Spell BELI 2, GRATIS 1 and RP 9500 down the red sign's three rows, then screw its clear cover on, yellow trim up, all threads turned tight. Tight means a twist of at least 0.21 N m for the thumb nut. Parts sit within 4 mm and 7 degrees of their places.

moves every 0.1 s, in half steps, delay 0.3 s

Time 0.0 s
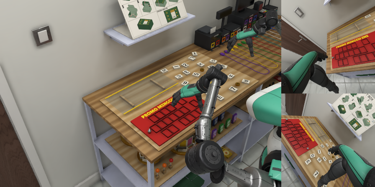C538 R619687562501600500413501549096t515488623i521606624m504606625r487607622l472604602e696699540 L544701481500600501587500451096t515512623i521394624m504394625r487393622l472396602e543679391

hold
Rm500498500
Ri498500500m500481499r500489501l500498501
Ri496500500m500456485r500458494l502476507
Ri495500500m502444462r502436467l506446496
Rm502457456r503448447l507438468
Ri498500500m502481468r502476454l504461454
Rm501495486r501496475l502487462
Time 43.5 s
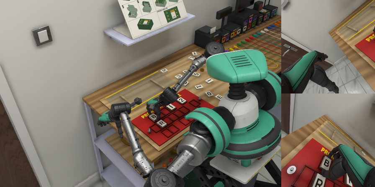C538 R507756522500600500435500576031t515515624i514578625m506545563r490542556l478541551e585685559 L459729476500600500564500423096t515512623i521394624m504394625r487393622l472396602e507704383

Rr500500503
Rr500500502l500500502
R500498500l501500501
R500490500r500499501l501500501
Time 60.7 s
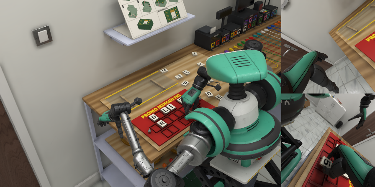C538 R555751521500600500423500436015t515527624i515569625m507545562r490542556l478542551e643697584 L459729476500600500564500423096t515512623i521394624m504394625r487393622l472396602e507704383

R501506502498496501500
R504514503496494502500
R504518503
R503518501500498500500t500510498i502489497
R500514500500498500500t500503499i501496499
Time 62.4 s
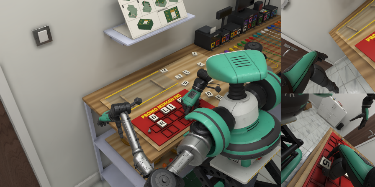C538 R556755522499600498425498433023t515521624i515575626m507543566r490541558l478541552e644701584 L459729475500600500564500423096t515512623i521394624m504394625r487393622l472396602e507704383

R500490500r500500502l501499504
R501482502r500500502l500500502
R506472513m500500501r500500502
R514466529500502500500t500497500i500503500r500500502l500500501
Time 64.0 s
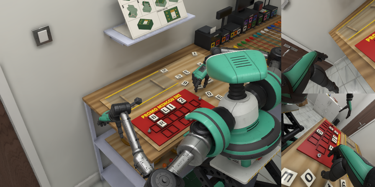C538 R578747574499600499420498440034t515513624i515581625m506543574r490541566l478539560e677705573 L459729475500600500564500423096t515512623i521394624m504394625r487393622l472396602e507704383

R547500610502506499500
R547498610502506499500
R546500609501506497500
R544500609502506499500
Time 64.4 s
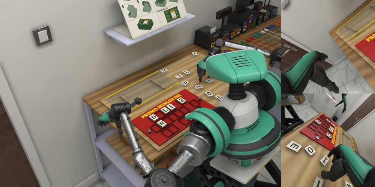C538 R588747597499600499417499444034t515513624i515581625m506543574r490541566l478539560e678704572 L459729475500600500564500423096t515512623i521394624m504394625r487393622l472396602e507704383

R546500609502504499500
R545502607502504499500
R539506599504506498500e448492526
R534512583
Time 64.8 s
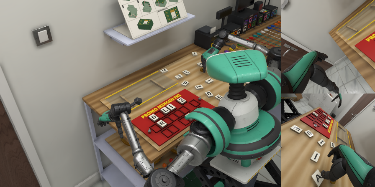C538 R598747621499600499415499447034t515513624i515581625m506543574r490541566l478539560e672705576 L459729476500600500564500423096t515512623i521394624m504394625r487393622l472396602e507704383

R525518563
R517526545501502497500
R510526526
R503518512
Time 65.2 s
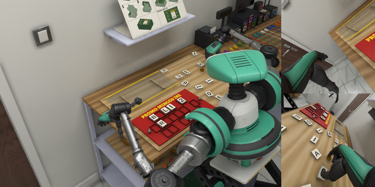C538 R606750639499600500414499449034t515513624i515581625m506543574r490541566l478539560e661704581 L459729476500600500564500423096t515512623i521394624m504394625r487393622l472396602e507704383

R500510504
hold
hold
R499500498
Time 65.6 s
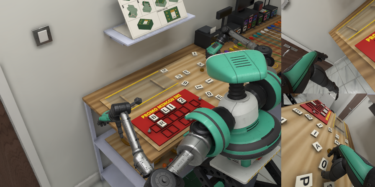C538 R607754643500600499413500450034t515513624i515581625m506543574r490541566l478539560e657705582 L459729476500600500564500423096t515512623i521394624m504394625r487393622l472396602e507704383

hold
hold
hold
R500506500
R497516499501498502500
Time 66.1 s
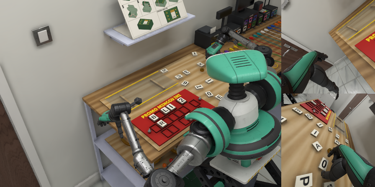C538 R607754643500600500414500450034t515513624i515581625m506543574r490541566l478539560e657706582 L459729476500600500564500423096t515512623i521394624m504394625r487393622l472396602e507704383

R497522499
R498524501t500504500i500497500
R500518500t500506500i500495500
R500510500i500495500
R500504500t500504500i500495500
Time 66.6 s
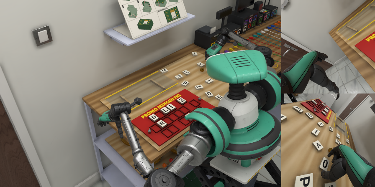C538 R607758643500600500414500449034t515513624i515581625m506543574r490541566l478539560e657707582 L459729476500600500564500423096t515512623i521394624m504394625r487393622l472396602e507704383

Rt500504500i500495500
Rt500503500
Rt501509499i501492499m500500497r500500498l501500498
R500500500t501514497i502487497r500500497
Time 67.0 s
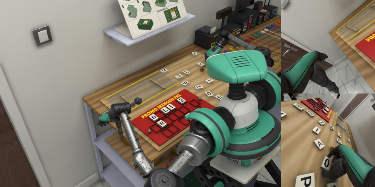C538 R607760643500600500414500449026t515518625i515575626m506543574r490541566l478539560e657708582 L459729475500600500564500423096t515512623i521394624m504394625r487393622l472396602e507704383

R500492500t501515497m500500497l501501497
R499482498500498500500t501516497i501486497m500500497r500500497
R498464492500496500500m500500497r500500497l501500497
R495450480500492500500m500500497l500500498
R485448454500480500500m500500497r500500497l500500498e524478491
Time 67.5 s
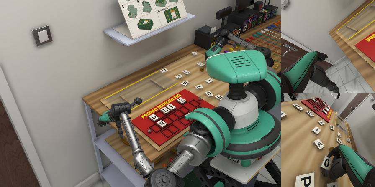C538 R607758643500600500414500449024t515520624i516574625m506544571r490541562l479540557e657707582 L459729476500600500564500423096t515512623i521394624m504394625r487393622l472396602e507704383

R476456425500466500500m500500497l500500498
R467472401500454500500
R462488385499446498500m500500497r500501498l500501498
R459498378497444499500
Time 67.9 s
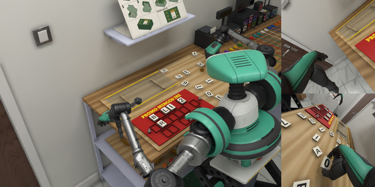C538 R604749636500600501420500440024t515520624i515574625m506544567r490540560l479540554e660704581 L459729476500600500564500423096t515512623i521394624m504394625r487393622l472396602e507704383

R459500375498444501500
R459502374498442501500m500501499r500501498l500501499e500496500
R459500374497442499500e487494506
R459500374497442499500e474494510
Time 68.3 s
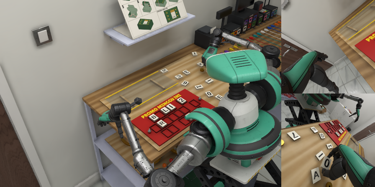C538 R595747608500600501454501411024t515520624i515574625m506544564r490541557l478541552e666704579 L459729476500600500564500423096t515512623i521394624m504394625r487393622l472396602e507704383

R459502374497442499500e468500513
R457498374498442501500e452492516
R459502374498442501500
R457498374498444501500
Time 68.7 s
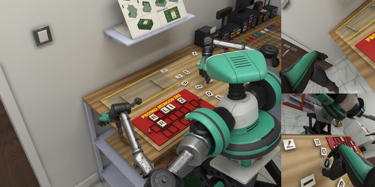C538 R587746582500600501495501400024t515520624i515574625m506545563r490542556l478542551e662703580 L459728476500600500564500423096t515512623i521394624m504394625r487393622l472396602e507704383

R459502375497444499500
R463502387497448499500e408494512
R468504403498456501500e414490505
R474508421498466501500
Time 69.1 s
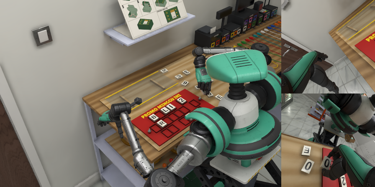C538 R578747555500600501536501407024t515520624i515574625m506545563r490542556l478542551e647702584 L459729475500600500564500423096t515512623i521394624m504394625r487393622l472396602e507704383

R481510440498474501500
R489512463498482501500
R493510481498490501500
R497508493
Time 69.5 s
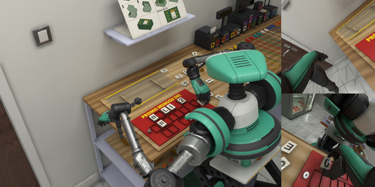C538 R572748538500600500560500420024t515520624i515574625m506545563r490542556l478542551e631701585 L459729475500600500564500423096t515512623i521394624m504394625r487393622l472396602e507704383

hold
hold
hold
hold
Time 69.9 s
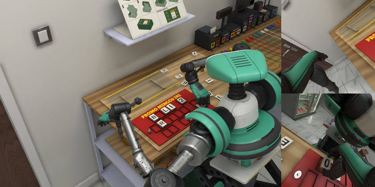C538 R571750535500600500564500423024t515520624i515574625m506545563r490542556l478542551e628702585 L459729476500600500564500423096t515512623i521394624m504394625r487393622l472396602e507704383

R500504500500498500500
R500510500
R500518500502498499500
R500522500500498500500
R502520499500498500500
R501516502t500511498i502489498r500501500
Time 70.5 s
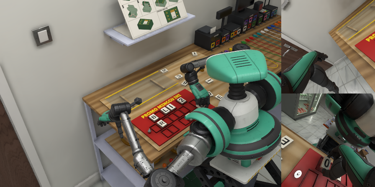C538 R571751535500600500564500423024t515520624i515574625m506545563r490542556l478542551e628703585 L459729475500600500564500423096t515512623i521394624m504394625r487393622l472396602e507704383

R500510500t500504500i501496500
R500506500t500499500i500501500r500499500
Rt500499500i499501500r500499500
Rt500501500i499500500
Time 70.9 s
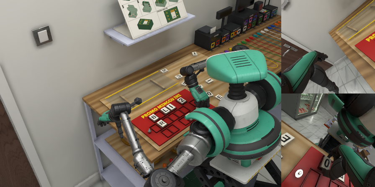C538 R571755535500600500565500424024t515520624i515574625m506545563r490542556l478542551e628705585 L459729476500600500564500423096t515512623i521394624m504394625r487393622l472396602e507704383

R500498500t501500500i500501500e500492500
R500496500t500497500i500504500
Rt500496500i500505500
Rt500495500
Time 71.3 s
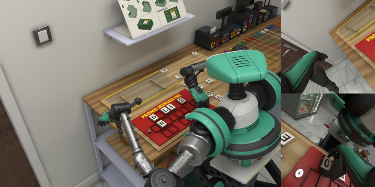C538 R571756535500600500565500424027t515518624i515575625m506545563r490542556l478542551e628704585 L459729475500600500564500423096t515512623i521394624m504394625r487393622l472396602e507704383

Ri500501500
R500498500
Rt500496500
Rt500499500m500499503r500499502l500499501
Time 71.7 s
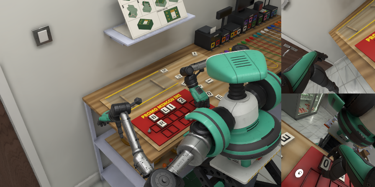C538 R571755535500600500565500424031t515516624i515579625m506545563r490542556l478542551e628704585 L459729475500600500564500423096t515512623i521394624m504394625r487393622l472396602e507704383

Rt500501500m500500506r500499503l501497503
R502492499m500500506r500499507l501498505
R503482501m500500506l501499503
R511470510m500499505l500500502
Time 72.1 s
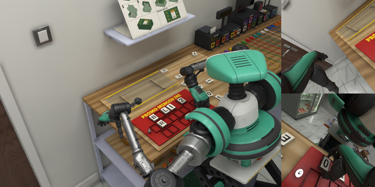C538 R571755535500600500565500424034t515513624i515579625m506544565r490541557l478541552e628704585 L459729476500600500564500423096t515512623i521394624m504394625r487393622l472396602e507704383

R525464519t500499500i500502500m500499504r500500502l500500502
R544468537r500500502
R562478553r500500502e582492501
R580488567500500500500r500500502l500500502e601496495
